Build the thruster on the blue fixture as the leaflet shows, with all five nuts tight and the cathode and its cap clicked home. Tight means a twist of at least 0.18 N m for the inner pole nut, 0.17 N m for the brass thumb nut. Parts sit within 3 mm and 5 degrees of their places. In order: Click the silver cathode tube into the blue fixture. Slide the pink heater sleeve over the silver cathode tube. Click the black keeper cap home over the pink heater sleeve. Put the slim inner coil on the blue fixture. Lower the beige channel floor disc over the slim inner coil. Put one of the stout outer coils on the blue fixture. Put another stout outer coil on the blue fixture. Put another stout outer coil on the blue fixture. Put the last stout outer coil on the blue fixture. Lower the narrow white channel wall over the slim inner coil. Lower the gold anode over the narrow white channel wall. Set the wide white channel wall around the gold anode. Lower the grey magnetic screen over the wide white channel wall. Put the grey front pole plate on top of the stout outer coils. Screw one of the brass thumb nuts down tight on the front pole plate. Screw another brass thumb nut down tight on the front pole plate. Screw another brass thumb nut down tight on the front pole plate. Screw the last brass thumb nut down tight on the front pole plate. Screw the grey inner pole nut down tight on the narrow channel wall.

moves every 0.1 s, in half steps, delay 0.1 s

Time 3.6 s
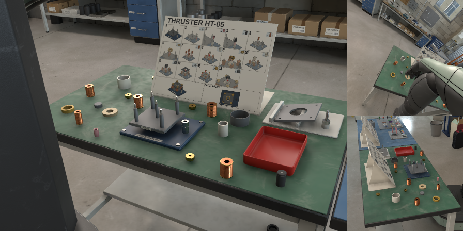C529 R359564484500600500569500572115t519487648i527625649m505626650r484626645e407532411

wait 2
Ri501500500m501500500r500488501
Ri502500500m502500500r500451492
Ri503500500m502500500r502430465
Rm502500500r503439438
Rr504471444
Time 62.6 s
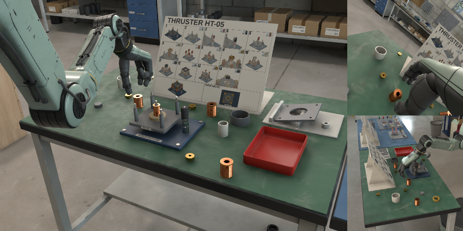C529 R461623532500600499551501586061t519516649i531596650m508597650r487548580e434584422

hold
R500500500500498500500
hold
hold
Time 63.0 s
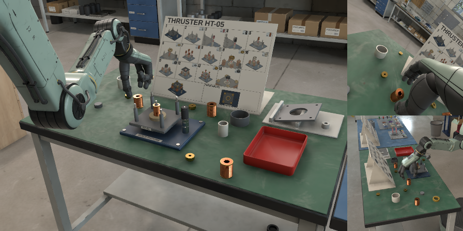C529 R461624533500600500550500587061t519516649i531596650m508597650r487548580e434584422

R503512499t500502500i500498500m500498500
R503522499t500505500i500495500m500495500
R501524498t500509500i500491500m500491500
R501522498t500511500i500490500m500490500
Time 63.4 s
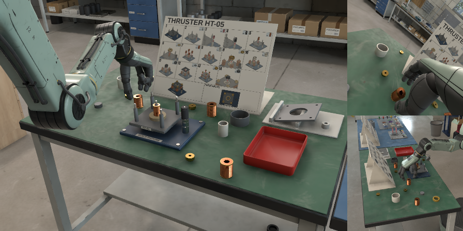C529 R462628532500600500550500587052t519520649i531591650m508592650r487548580e434584421

R501520498t500511500i500489500m500489500
R500518500t500510500i500489500m501489500
R500514500t500510500i500489500m501489500
R500510500t500509500i500495500m500495500
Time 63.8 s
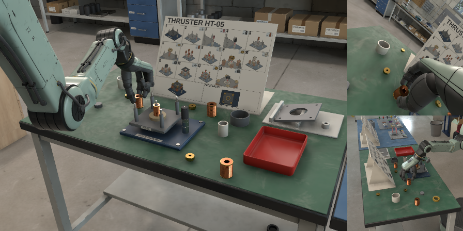C529 R462632532500600500550500587026t520533649i531578650m508578650r487548580e433584420

R500506500t500499500i500499500m500499500
R499506497500502500500t500503498i499499499m500498498r500500499
Rt501507498i499496499m500496498r500500496
R500502500t501510497i499495498m500495498
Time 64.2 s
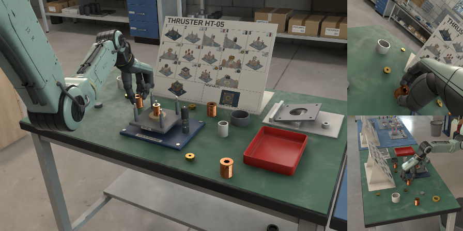C529 R462633532500600500550500586025t519533648i531577650m508577649r487548578e433584420

Rr500500496
Rt501510498i499495499m499495499r500500497
Rr500500497
R500496500r500500497
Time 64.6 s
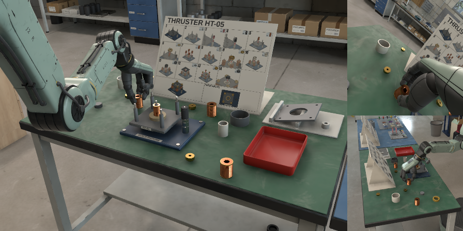C529 R462633532500600500550500586024t520533648i530577650m508577650r487549574e433584420

R502480497r500501497
R505460491
R514438480r500501497
R523424465
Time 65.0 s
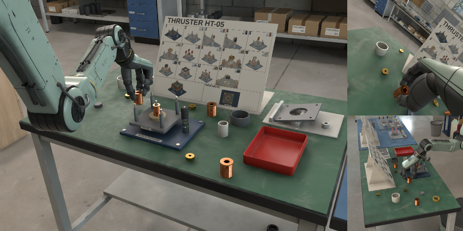C529 R464623529500600500551500586024t520533649i530577650m508577650r487550570e434585419

R530416452
R534416446r500501498
R536418442
R537428440
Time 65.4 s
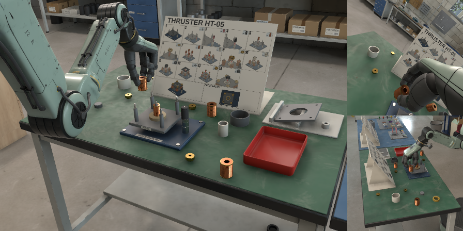C529 R470607518500600501551499586024t520533649i530577650m508577650r487551568e436586415

R537458443
R531492451
R520518470
R507528488
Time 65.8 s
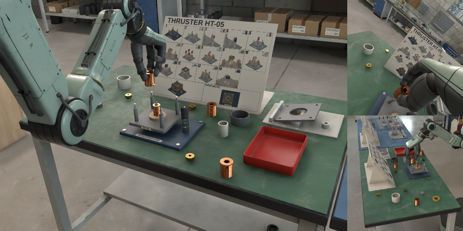C529 R476603508500600500550500586024t520533649i530577650m508577650r487551567e437587410

R501520498
R500506500
hold
hold
Rt500509497r500501500
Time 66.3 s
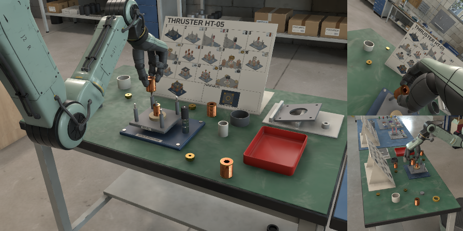C529 R476606508500600500550500586024t520533649i530577650m508577650r487551567e436588409

hold
R500502500
R502506501
R502512501
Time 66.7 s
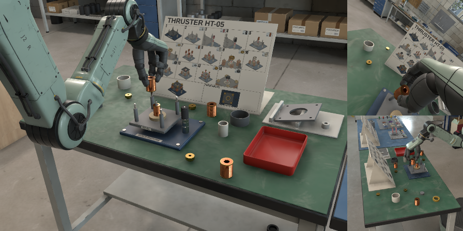C529 R476606508500600500550500586024t519533648i530577650m508577650r487552567e436588409

R500518500
R498526499
R498532499
R500536500
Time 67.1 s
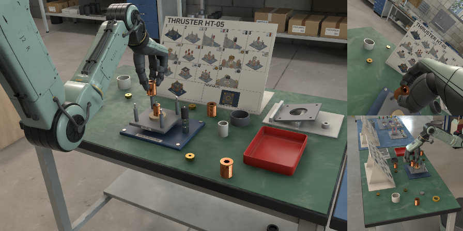C529 R476611508500600500550500586024t519533648i530577650m508577650r487552567e435588407

R500536500
R501536498502500501500
R501534498
R500526500
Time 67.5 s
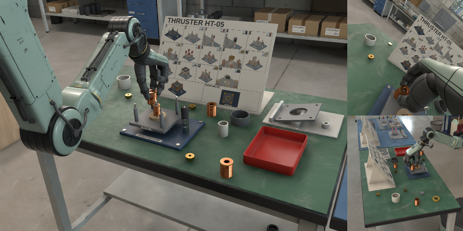C529 R477620508499600500550500586024t519533648i530577650m508577650r487552567e434589404

R500516500
hold
hold
R500502500t500507499i500496499m500497499
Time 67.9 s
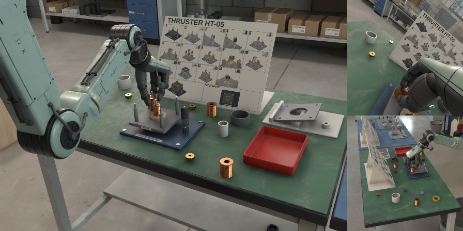C529 R477623508499600500550500586024t519533648i530576650m508576650r487552567e434589403

R500502500500502500500t500502500i500499500m500499500
R500502500500504500500t500499500i500501500m500501500
hold
R500502500500502500500i500501500m500501500
